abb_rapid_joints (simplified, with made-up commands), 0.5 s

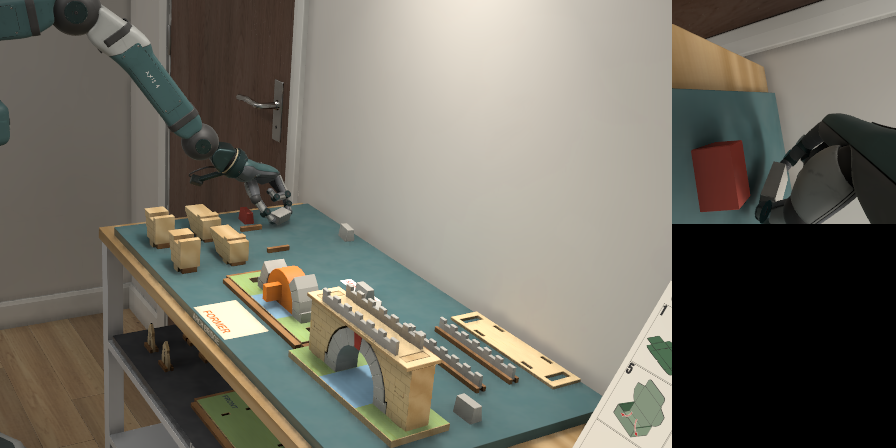R joints -77 72 72 -20 -42, 238 730 45, 49 32 -81, -34 93 16, 23, tips 15 18 124, 15 70 126, 7 44 69. Torso joints 731. Base. Camera 1908 -200 732, -79 51 -35, 52 85 7
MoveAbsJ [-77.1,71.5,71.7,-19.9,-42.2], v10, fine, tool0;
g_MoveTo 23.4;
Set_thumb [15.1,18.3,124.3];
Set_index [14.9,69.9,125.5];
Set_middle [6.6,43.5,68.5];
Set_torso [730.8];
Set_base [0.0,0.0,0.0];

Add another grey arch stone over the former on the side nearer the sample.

MoveAbsJ [-77.9,73.3,69.9,-18.2,-57.7], v30, fine, tool0;
g_MoveTo 8.3;
Set_thumb [15.1,22.5,123.9];
Set_index [15.8,65.5,125.2];
Set_middle [6.5,43.5,69.3];
Set_base [-0.1,0.0,0.0];
